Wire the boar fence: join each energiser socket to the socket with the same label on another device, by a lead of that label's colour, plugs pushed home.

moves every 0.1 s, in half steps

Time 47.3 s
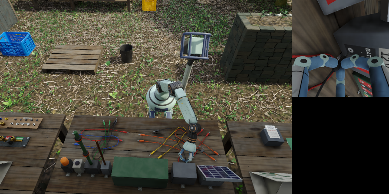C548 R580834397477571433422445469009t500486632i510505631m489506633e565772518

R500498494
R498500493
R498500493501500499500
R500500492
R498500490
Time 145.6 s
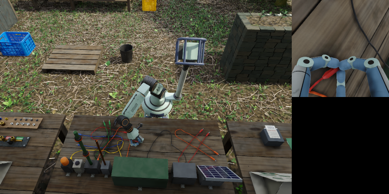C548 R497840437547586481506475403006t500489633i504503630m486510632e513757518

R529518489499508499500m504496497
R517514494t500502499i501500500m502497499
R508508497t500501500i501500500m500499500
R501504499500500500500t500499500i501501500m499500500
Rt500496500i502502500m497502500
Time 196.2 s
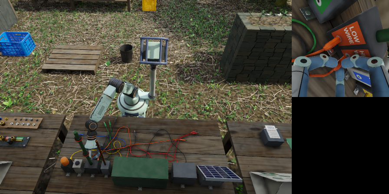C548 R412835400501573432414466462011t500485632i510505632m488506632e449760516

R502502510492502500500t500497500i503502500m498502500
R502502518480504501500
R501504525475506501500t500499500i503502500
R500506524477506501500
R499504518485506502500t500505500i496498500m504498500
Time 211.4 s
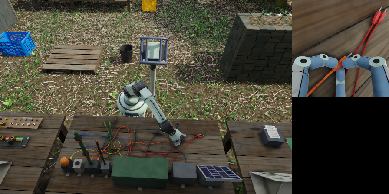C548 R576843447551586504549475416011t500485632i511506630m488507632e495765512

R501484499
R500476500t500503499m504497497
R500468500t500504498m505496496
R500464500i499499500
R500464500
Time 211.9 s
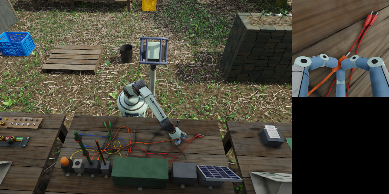C548 R576837446551586504549475417009t500486632i509505630m489507632e495763513

R500470500t500504498
R500484500
R500496500
hold
Rm505494496
hold
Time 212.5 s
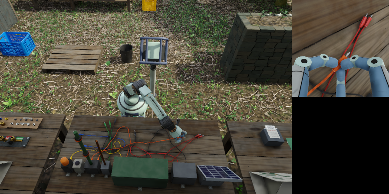C548 R576832446551586504549475417009t500486632i508505630m489508632e494763514

hold
hold
Rt500504497i500501501
hold
R499496499t500505497i499500501m505494495
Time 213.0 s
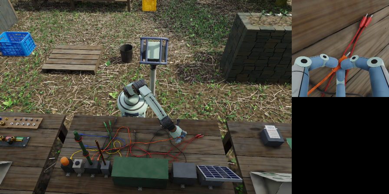C548 R576832446551586504549475417009t500486632i508505630m489507632e494763514

R487482496499506499500t500505496i499500500m506493494
R473466491499514499500
R456462486496528499500t500506496i499499500
R443468480494540497500
R428474477493548496500i498499500
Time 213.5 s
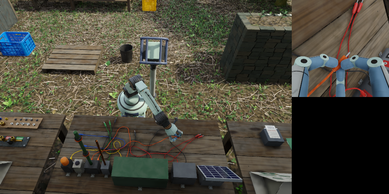C548 R565824442552585488527471408009t500486632i508505630m489507632e488756520

R414480472491554498500
R404486468492554500500t500507495i497499499m508492493
R398492463492554500500t500508495i497498498m508491492
R395498460490554502500i496498498m509491492
R389504460490554502500t500508494
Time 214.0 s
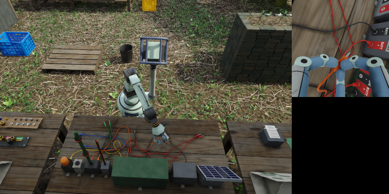C548 R541822432541582460483464408008t500486632i508505630m488507632e477748532

R389508458492554503500i497498499
R392512455493554505500
R398516455492554506500
R405518456492552506500i499499500m509491491
R415520457493550507500
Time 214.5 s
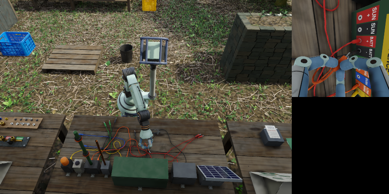C548 R510825417510579439440456433007t500486632i507504629m488507632e474747533

R423522456493548507500
R436524457495546506500i500500502
R447524460496544507500
R457526461496538507500
R469526463497528506500
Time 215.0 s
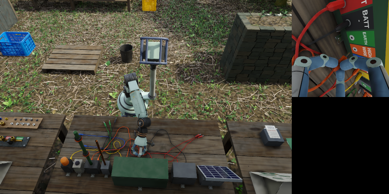C548 R494832406482576437422450462007t500486632i507504629m488507632e477753523

R480524468499518504500
R491518478t500506497i497498499m508495495
R497510489499502501500
R498502496
hold
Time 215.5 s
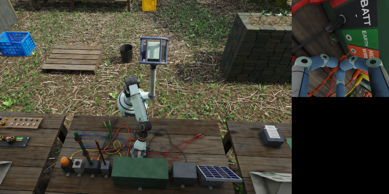C548 R492835402478575438421449467007t500486633i506504629m489507633e479757517

hold
R499498499
R497496497499502501500
R497496497497502500500
R500498497497500500500
R499498499
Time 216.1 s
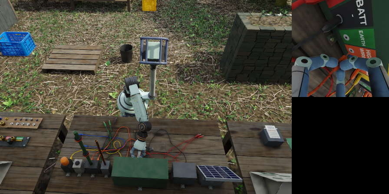C548 R492834401477574437421448468007t500486633i506504629m489507633e479757517

hold
hold
R500500497
R500500494
R498500493
R497500492
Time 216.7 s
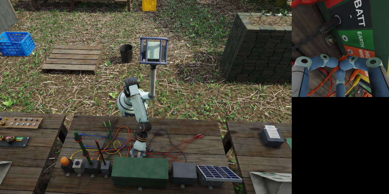C548 R492834400477574437421448468007t500486633i506504629m489507633e479757517

R498500490
R500500492
R500500492
R500498489
R500500489t500507496m509494494
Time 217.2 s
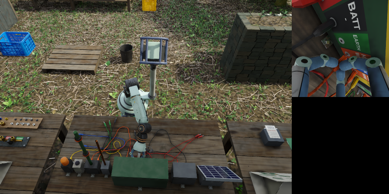C548 R492833397477574437421448468006t500486633i505503628m489507633e479758515

Rt500508496i497498499m510494493
Rt500509495i496498499m511493492
Rt500509494i496497498m511492491
hold
Rt500504497i498499499m506496496
Rt500501500i500500501m501500500
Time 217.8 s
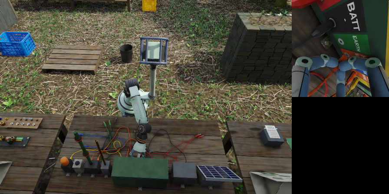C548 R492834397477574437421448468006t500487633i505503628m489507634e480759514

Rt500498500i503502501m498501500
Rt500495500i505503501m496502500
hold
hold
Rt500499500
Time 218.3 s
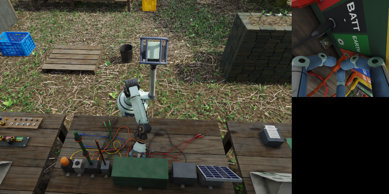C548 R492834397477574437421448468014t500482633i509505629m485509634e480759514

hold
R499500501497500500500
R499500507493498502500i501501500
R499504516485494502500t500501500i502501501
R500506524472490504500i502501501
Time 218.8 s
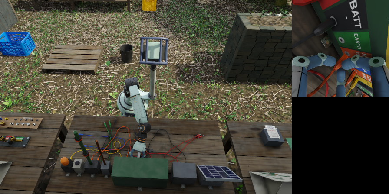C548 R491834398478570432422446470016t500482633i510506629m485510634e479757517

R500506527470488503500i503501502m500500499
R504504522477490501500i503501502
R502504513486494501500t500506499i499499503m505496499
R503502506
Rt500506500
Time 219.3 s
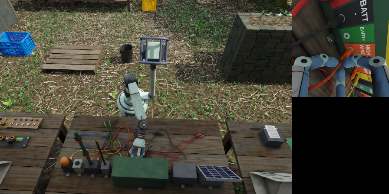C548 R492835403483556419424440474011t500487633i512507632m488507633e477753522

Rt500505500i496498500m505497500
R499500499t500505500i500501500m504497500
R498500496t500505500i501500500m504497500
Rt500505500i502501500m505497500
R500500494t500500499
